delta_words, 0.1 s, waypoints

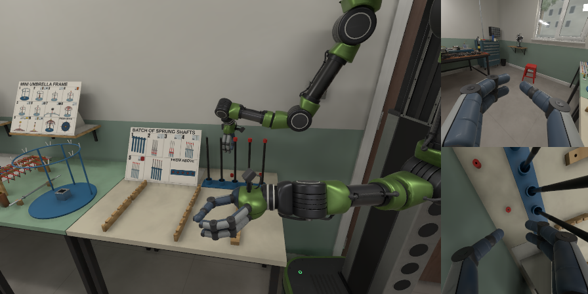R 40 470 1059, -1 100 -9, -45 -9 -89, 35, tips 0 -26 146, 12 26 147, -12 26 146. L -40 319 348, -87 8 -48, -48 3 88, 16, tips 0 17 146, 12 -16 147, -12 -16 146. Base. Camera 1364, -1 40 92, 100 2 0

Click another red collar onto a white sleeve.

R right 1 down 32 away 8 cw 11 tipleft 1 close 1t500501499i500500500m500500500 L near 1 cw 1 open 1t500500500i500500500m500502500 B500500501
